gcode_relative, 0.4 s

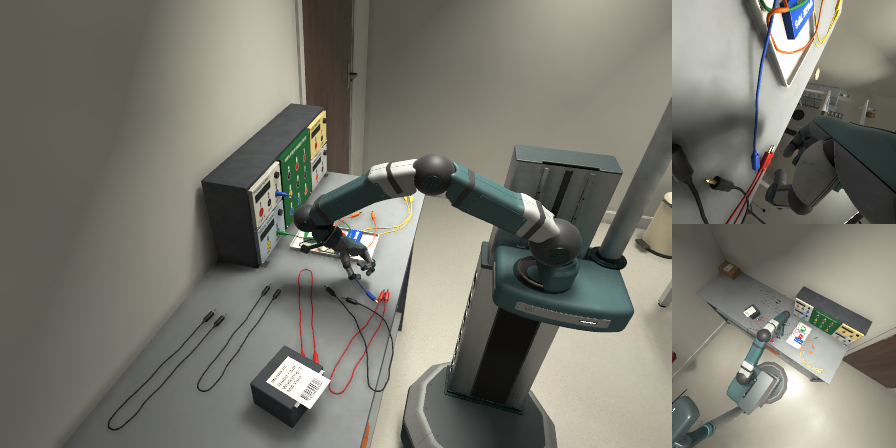R 124 -445 57, 53 58 -62, -81 55 -19, 11, tips 17 28 106, 18 66 108, 6 43 74. Base. Camera 968 -269 857, -78 -24 -58, -30 95 0

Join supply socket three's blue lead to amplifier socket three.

G91 G1 X7.2 Y12.4 Z-8.7 A3.0 B9.3 C-4.5 S11.5
